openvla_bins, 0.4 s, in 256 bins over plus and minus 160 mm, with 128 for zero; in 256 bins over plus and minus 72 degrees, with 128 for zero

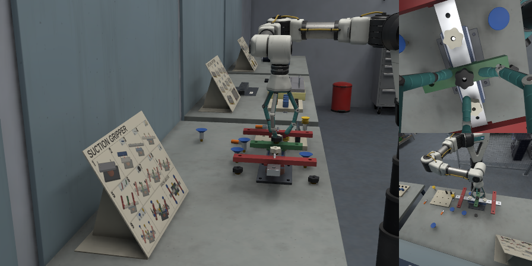R 270 -4 1640, 1 96 28, 56 23 -80, 50, tips 0 -31 199, 29 14 199, -26 17 199. Base. Camera 603, 0 -96 -27

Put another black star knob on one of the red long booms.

149 126 113 128 71 111 78 128 128 128 128 128 128 127 128 128 128 128 128
